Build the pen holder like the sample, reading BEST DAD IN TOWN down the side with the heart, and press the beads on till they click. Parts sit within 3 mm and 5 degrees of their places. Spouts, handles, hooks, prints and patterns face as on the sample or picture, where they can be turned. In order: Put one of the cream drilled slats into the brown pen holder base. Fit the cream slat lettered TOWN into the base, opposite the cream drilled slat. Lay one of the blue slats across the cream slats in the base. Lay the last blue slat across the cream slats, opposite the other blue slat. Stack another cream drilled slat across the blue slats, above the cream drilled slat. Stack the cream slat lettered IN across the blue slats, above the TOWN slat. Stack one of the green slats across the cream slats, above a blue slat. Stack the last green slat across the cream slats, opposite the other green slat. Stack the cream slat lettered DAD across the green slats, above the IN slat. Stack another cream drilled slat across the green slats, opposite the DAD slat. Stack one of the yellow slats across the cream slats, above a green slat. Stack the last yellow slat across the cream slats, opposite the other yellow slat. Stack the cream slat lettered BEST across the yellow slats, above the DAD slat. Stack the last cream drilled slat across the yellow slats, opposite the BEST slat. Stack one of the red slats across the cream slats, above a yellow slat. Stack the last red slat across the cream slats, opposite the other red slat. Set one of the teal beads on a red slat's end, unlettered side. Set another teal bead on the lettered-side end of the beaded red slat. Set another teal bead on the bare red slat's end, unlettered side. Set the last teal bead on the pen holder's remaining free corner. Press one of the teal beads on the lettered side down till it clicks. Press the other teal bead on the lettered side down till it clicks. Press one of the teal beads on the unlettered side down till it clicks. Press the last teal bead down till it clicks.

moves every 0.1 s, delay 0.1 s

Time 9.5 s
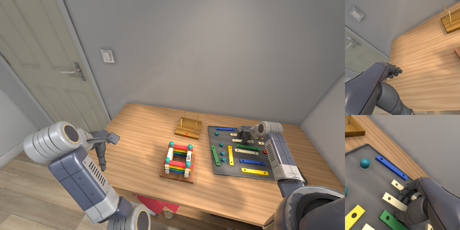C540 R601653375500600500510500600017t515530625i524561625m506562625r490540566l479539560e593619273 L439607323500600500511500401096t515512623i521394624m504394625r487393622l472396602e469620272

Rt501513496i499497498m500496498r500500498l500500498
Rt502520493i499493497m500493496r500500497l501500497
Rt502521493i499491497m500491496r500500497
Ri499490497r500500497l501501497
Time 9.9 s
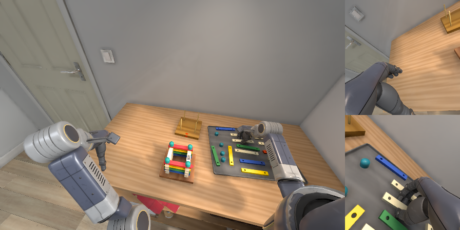C540 R601653375500600500510500600014t516533624i524561625m506561625r490540564l479539558e593619273 L439607323500600500511500401096t515512623i521394624m504394625r487393622l472396602e469620272

Ri498490497m499491496r500500497
Rr500500497l500500498
Rr500500497l500500498
hold
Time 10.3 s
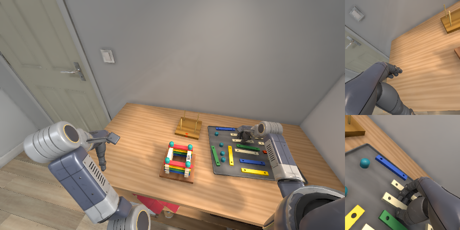C540 R601653375500600500510500600013t515533624i523560625m506561625r490540560l479540555e593619273 L439607323500600500511500401096t515512623i521394624m504394625r487393622l472396602e469620272

R500499499r500501497l500501498
R500493499
R498484500
R492471503t501519493r499501499l500501498
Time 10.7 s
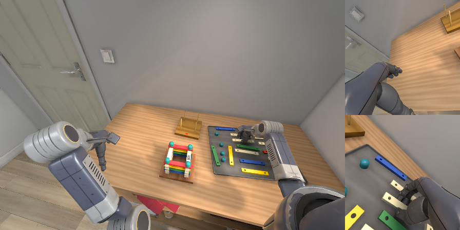C540 R601650375500600500510500599013t515533624i523561625m506561625r490541557l479541553e593619273 L439607323500600500511500401096t515512623i521394624m504394625r487393622l472396602e469620272

R483462507500501500500
R471466514500502500500
R461476519500503500500r500502499
R457481521500504500500e494487528
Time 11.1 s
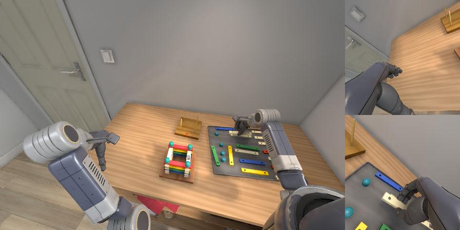C540 R590637381500600500513500599013t515533624i523561625m506561625r490542556l478542551e594614282 L439607323500600500511500401096t515512623i521394624m504394625r487393622l472396602e469620272

R456482522500504500500e493485530
R457482522501503500500
R456483521501503500500
R457482521500504500500
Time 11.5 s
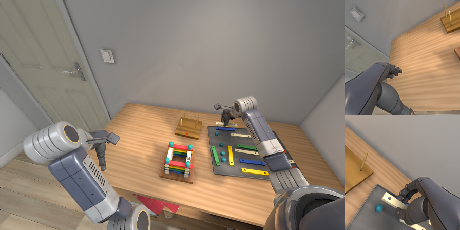C540 R571630391500600501518500598013t515533624i523561625m506561625r490543556l478542551e590608295 L439607323500600500511500401096t515512623i521394624m504394625r487393622l472396602e469620272

R456482521500504500500
R456483521501503500500
R456484521501503500500
R456486522500504500500e472476530
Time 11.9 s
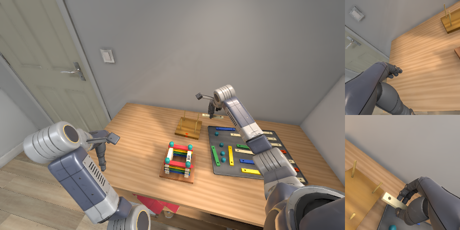C540 R552623401500600501523500597013t515533624i523561625m506561625r490543556l478542551e580600309 L439607323500600500511500401096t515512623i521394624m504394625r487393622l472396602e469620272

R456488522500504500500
R456492522501503500500
R458495520501503500500
R469497514
